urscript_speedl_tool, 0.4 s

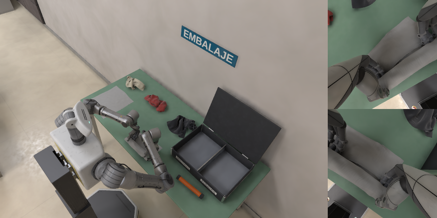R -89 1568 938, -49 72 -49, 51 70 51, 33, tips 14 23 135, 25 71 136, 7 73 136, -12 64 131. L -224 1566 1073, -47 74 -48, -52 -67 -52, 36, tips 14 -25 134, 25 -77 135, 7 -77 135, -11 -74 131. Base. Camera 1603, 2 75 67, 100 -2 0

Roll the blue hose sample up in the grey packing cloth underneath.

speedl(in_tool([0.000, 0.000, 0.001, 0.00, 0.00, 0.00]), a=5) # right
rq_move(211) # right
set_thumb([0.000, 0.000, 0.000]) # right
set_index([0.000, 0.000, 0.000]) # right
set_middle([0.000, 0.000, 0.000]) # right
set_ring([0.000, 0.000, 0.000]) # right
speedl(in_tool([-0.001, 0.003, 0.003, 0.48, -0.01, -0.01]), a=5) # left
rq_move(135) # left
set_thumb([0.000, 0.007, 0.001]) # left
set_index([0.000, -0.007, 0.003]) # left
set_middle([0.000, -0.011, 0.000]) # left
set_ring([0.000, -0.019, 0.001]) # left
set_base([0.000, 0.000, 0.000])
